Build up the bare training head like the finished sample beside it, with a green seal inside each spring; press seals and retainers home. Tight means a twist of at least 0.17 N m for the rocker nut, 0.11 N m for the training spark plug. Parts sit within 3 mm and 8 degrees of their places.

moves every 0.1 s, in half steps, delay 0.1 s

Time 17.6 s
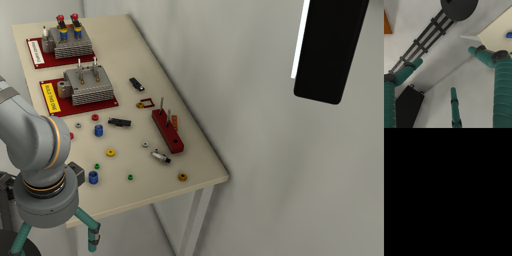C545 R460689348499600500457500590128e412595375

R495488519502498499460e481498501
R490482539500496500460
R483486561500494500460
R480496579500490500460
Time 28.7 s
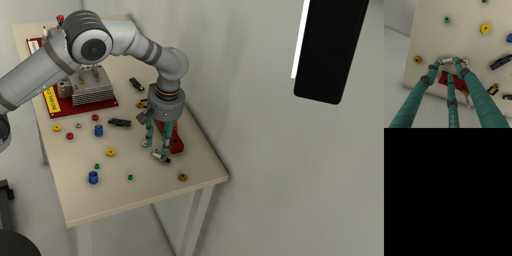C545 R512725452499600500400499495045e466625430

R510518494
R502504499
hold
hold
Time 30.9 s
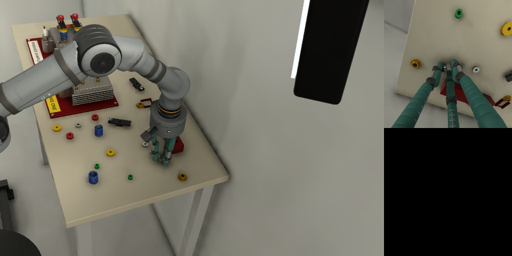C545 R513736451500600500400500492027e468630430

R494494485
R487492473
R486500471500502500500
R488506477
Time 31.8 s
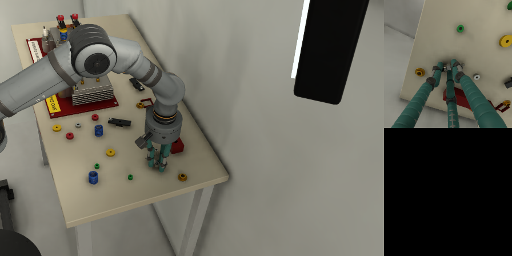C545 R510736445500600500400500493027e466627426

hold
hold
hold
hold
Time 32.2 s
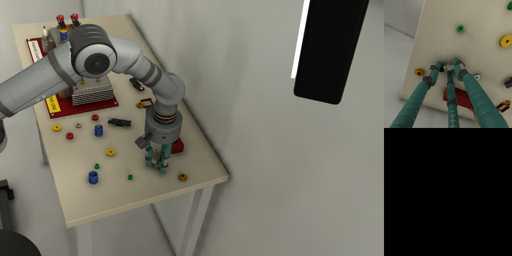C545 R510736445500600500400500493039e466627426

hold
R500492500
R500476500
R499462507500502500500
R497456520500508500500
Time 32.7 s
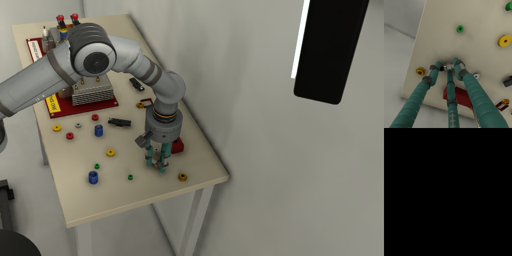C545 R510733445500600500400500493039e465624426

R493466537500516500488
R491484549500520500500
R491500549500518500500
R492510540500512500500
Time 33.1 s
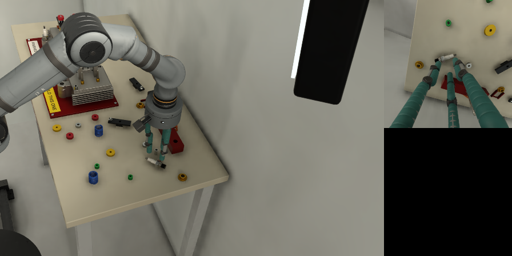C545 R508727453500600500400500504031e463622431

R494510524500506500500
R498506512
hold
hold
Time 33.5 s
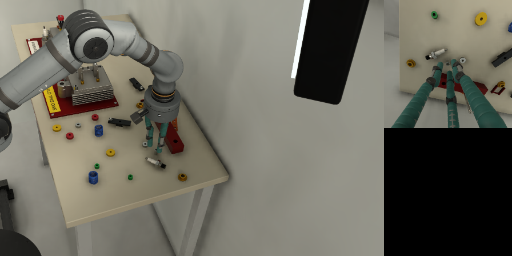C545 R508729458500600500400500509027e464623434

hold
R501512497
R501526497
R501530497
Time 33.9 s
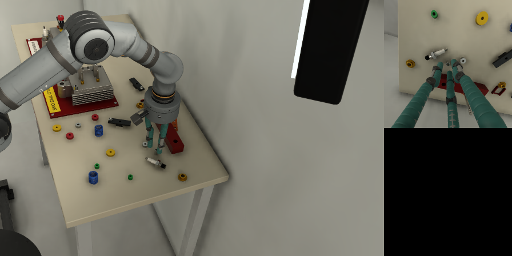C545 R508731457500600500400500508027e464625434

R502524499
R500514500
hold
hold
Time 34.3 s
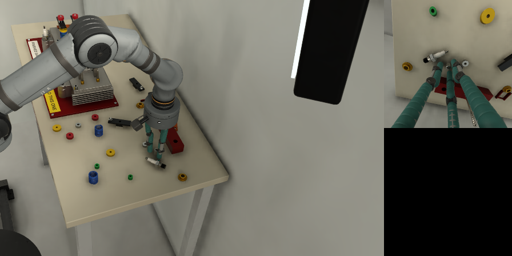C545 R508735457500600500400500509027e465627434

R500500500500500500473
hold
hold
hold
hold
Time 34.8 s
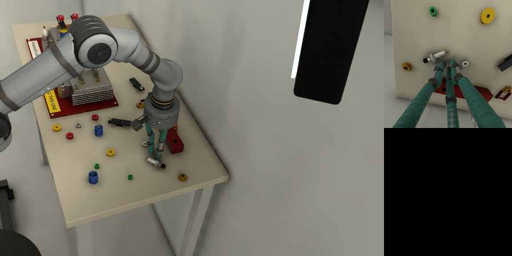C545 R508735457500600500400500509012e465627434

hold
hold
hold
hold
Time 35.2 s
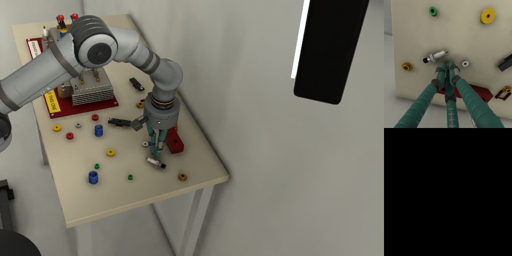C545 R508735457500600500400500509011e465627434

R500498500
R500494500
R498480501
R494462507
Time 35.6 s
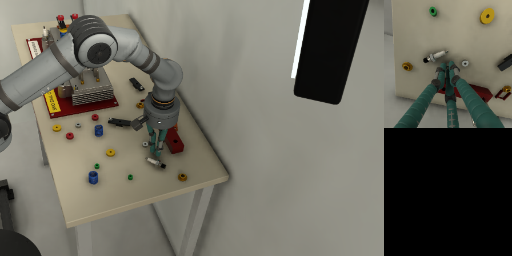C545 R508734457500600500400500509011e465626434

R485448521e477474503
R474442536e472474511
R462440552
R453442566
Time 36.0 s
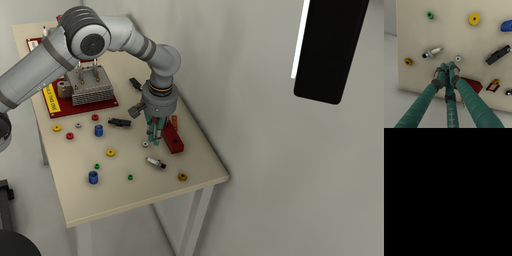C545 R504722463501600500400501509010e459619436

R448448575
R444452576
R443456579
R443460579
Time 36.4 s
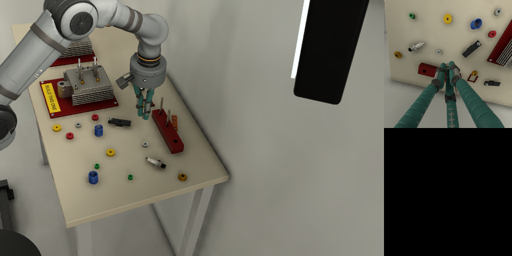C545 R493711479501600500400501509010e451613444

R442464581
R441468584
R441472584
R441476584
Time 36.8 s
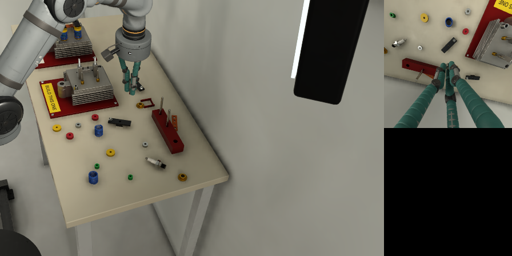C545 R481704497501600500400501509010e444611454

R439482585501500502500
R440486587
R440492587e476518559
R439500585500500500500
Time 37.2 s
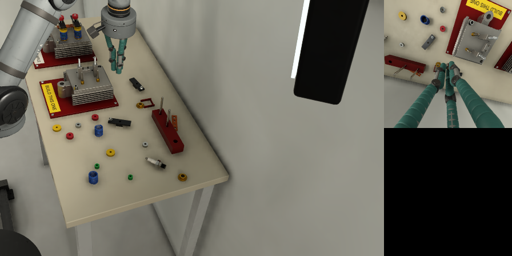C545 R469700513500600500400500509010e440612464

R440514582
R444526581
R455542565
R469552547
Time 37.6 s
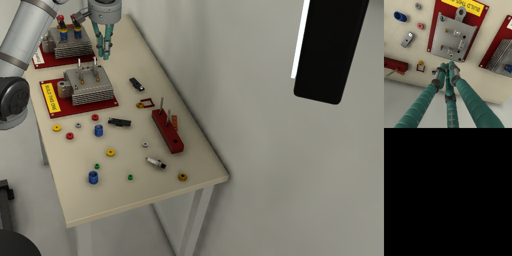C545 R457703531500600499400500509010e434617478

R483552526
R492544512
R497530503
R500516500
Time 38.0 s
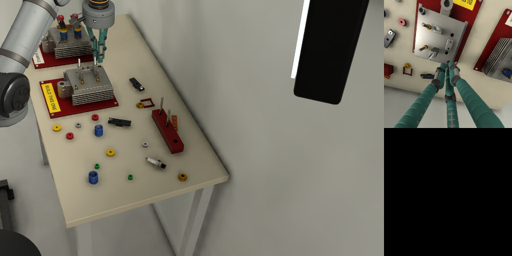C545 R452714538500600499400500509010e433624485

hold
hold
hold
R500502500
R500506500
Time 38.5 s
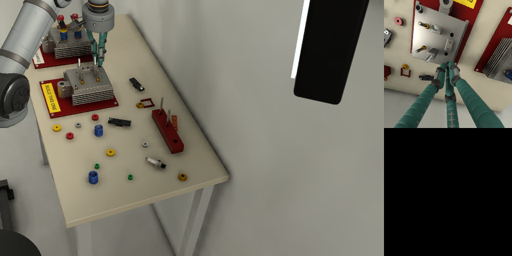C545 R452715538500600500400500509010e433624485

R500508500
R500508500
R500508500
R502508499
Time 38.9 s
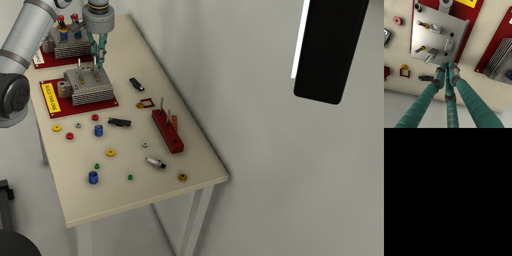C545 R452717538500600500400500509010e433624485

R502506499
R498504501
R497506503
R498508501
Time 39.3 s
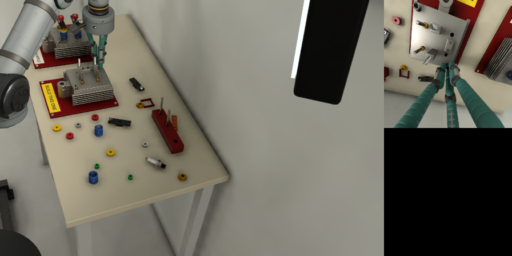C545 R452717538500600500400500509010e433625485

R500512500
R500518500
R500522500
R501502502
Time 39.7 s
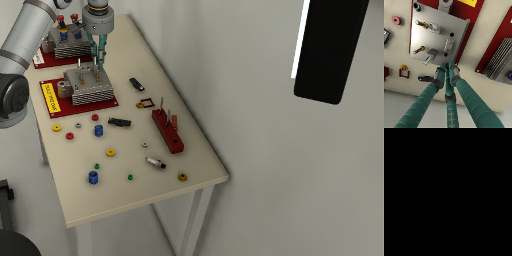C545 R452717538501600500400500509010e433625485

hold
hold
hold
hold
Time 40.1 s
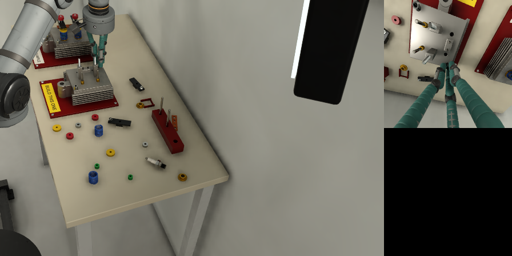C545 R452717538500600500400500509010e433625485

hold
hold
R502502499
R501504502
hold
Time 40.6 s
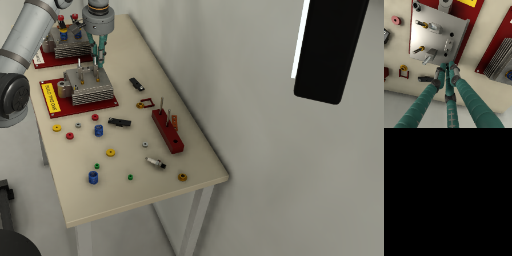C545 R452718538500600500400500509010e433625485

hold
R498502501
R499502498
hold
R501502497
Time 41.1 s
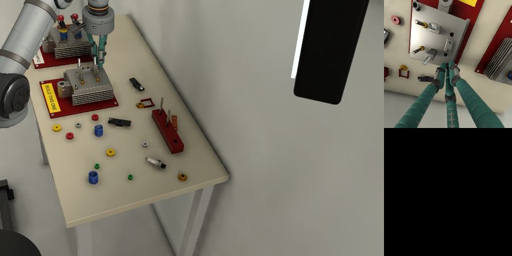C545 R452718538500600500400500509010e433625485

hold
R502504499
R503504501
R501504502
R500504500
R500506500
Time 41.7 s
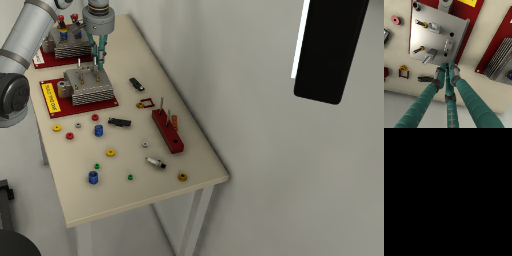C545 R452718538500600500400500509010e433625485

R500510500
R500516500
R500518500
R502522499
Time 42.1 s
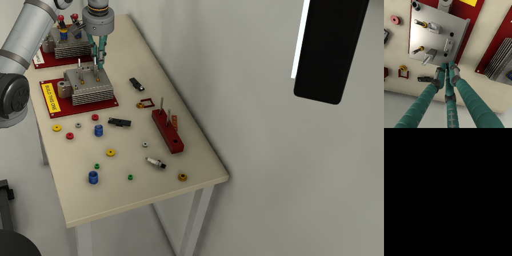C545 R452718538500600500400500509010e433625485

R502526499
R501502502500500500500
hold
hold
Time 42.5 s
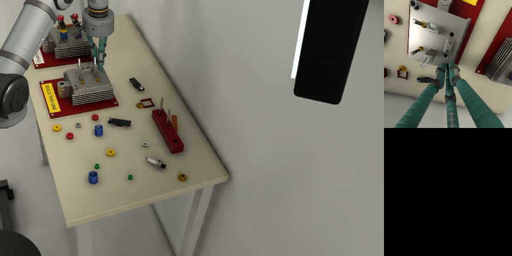C545 R452719538500600500400500509010e433625485

R503498501500500500500
hold
hold
R500498500500500500510
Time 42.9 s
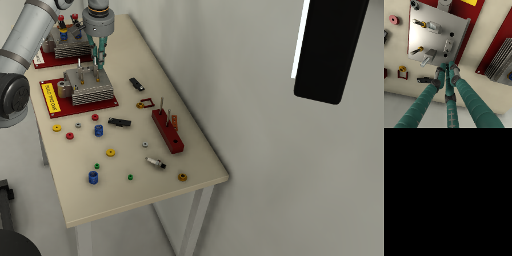C545 R452719538500600500400500509010e433626486

R502498499500500500509
hold
hold
hold
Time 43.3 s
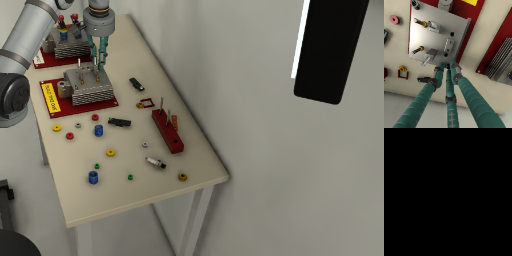C545 R452719538500600500400500509020e433626485

R497486499
R497464499
R503442497
R507426491
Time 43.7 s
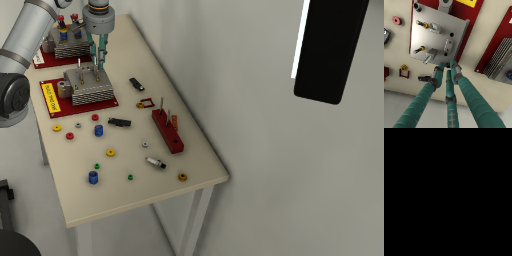C545 R452714538500600500400500509020e433622484

R520422475
R536424455500500500514
R549438435
R559458422
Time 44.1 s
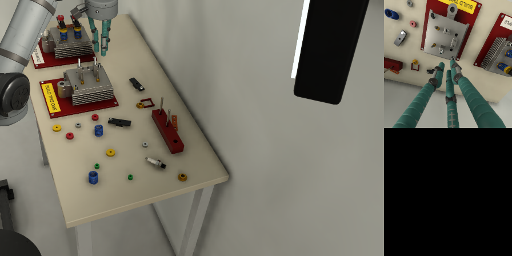C545 R457698531500600501400500509024e435613475

R564476418
R565488416
R564498416
R565504416497500499500
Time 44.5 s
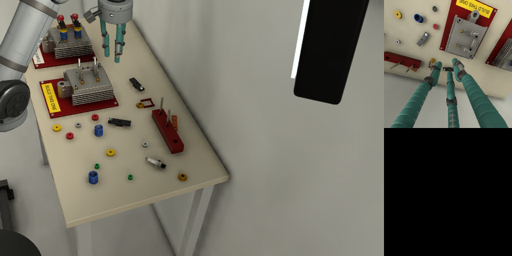C545 R471693513500600501400500509034e440609462

R567510415
R565516416
R564520418e531508449
R564522418
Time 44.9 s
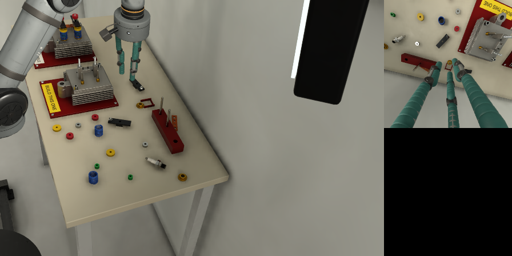C545 R483695497500600500400500509034e445608454

R566524418
R564528418
R562530419
R562532419
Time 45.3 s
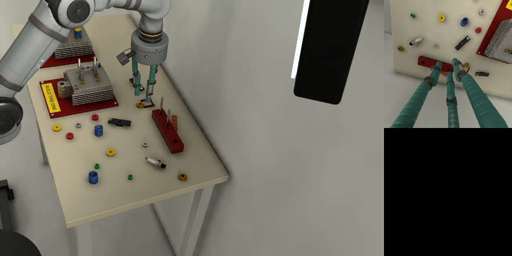C545 R498701477500600500400500509034e454612442

R562534419
R561538422
R562542424
R562544424
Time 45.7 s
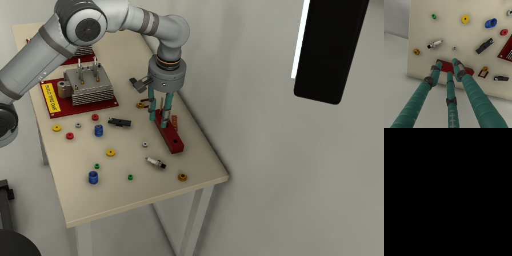C545 R511709460500600500400500509034e463617434

R560548424
R556552426
R549554435
R543554446
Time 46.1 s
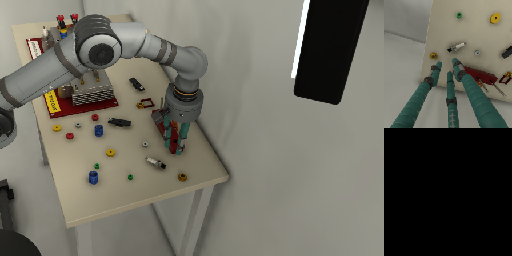C545 R523719443499600500400499509034e472627426

R531550464
R520544479
R509528490e505522491
hold
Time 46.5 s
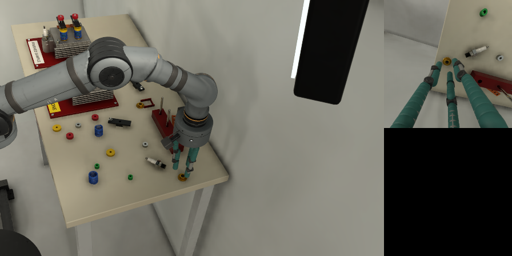C545 R529730436499600500400499509034e476634424

hold
hold
hold
hold
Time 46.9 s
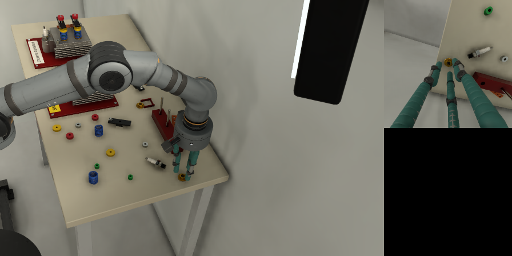C545 R529730436500600500400500509034e476634423

R499514503
R498528505
R500530504
R500524500
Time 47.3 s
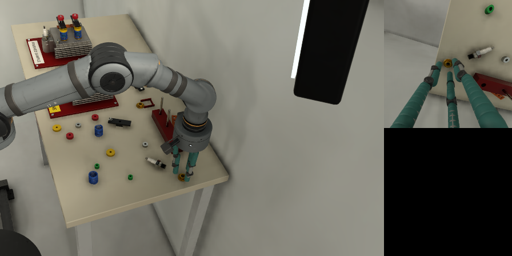C545 R529734437500600500400500509034e477636424

R500512500
hold
R500500500
R500502500500500500477
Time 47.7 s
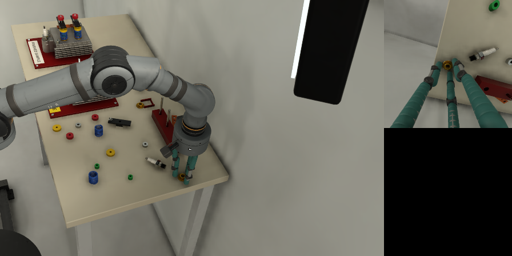C545 R529736437500600500400500509034e477637424

hold
R500500500
hold
hold
